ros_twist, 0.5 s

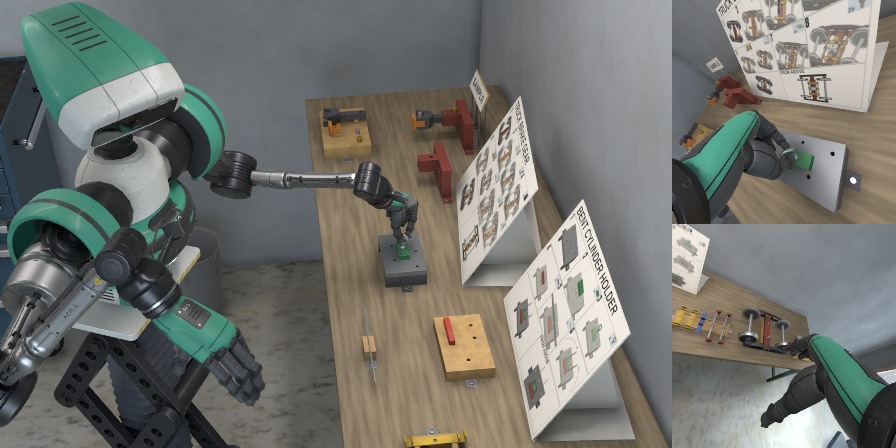R 408 -437 486, 0 0 -100, 100 0 0, 96, tips 15 -12 123, 21 106 124, 4 106 125, -13 107 122, -28 104 102. L 397 484 89, 0 0 -100, -37 -93 0, 1, tips 15 -35 124, 16 -59 125, 6 -44 74, -10 -40 66, -22 -39 59. Base. Camera 937 -1314 1425, -30 77 -57, 94 34 -4

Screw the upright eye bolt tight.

right_twist: {linear: {x: 0.000, y: 0.000, z: 0.000}, angular: {x: 0.00, y: 0.00, z: 0.00}}
right_gripper: {position: 0.096}
right_thumb: {thumb_x: 0.000, thumb_y: 0.000, thumb_z: 0.000}
right_index: {index_x: 0.000, index_y: 0.000, index_z: 0.000}
right_middle: {middle_x: 0.000, middle_y: 0.000, middle_z: 0.000}
right_ring: {ring_x: 0.000, ring_y: 0.000, ring_z: 0.000}
right_little: {little_x: 0.000, little_y: 0.000, little_z: 0.000}
left_twist: {linear: {x: -0.003, y: -0.003, z: -0.001}, angular: {x: 0.02, y: -0.01, z: -1.91}}
left_gripper: {position: 0.000}
left_thumb: {thumb_x: -0.001, thumb_y: -0.007, thumb_z: -0.002}
left_index: {index_x: 0.001, index_y: 0.011, index_z: -0.002}
left_middle: {middle_x: 0.000, middle_y: 0.000, middle_z: 0.000}
left_ring: {ring_x: 0.000, ring_y: 0.000, ring_z: 0.000}
left_little: {little_x: 0.000, little_y: 0.000, little_z: 0.000}
cmd_vel: {linear: {x: 0.000, y: 0.000}, angular: {z: 0.000}}
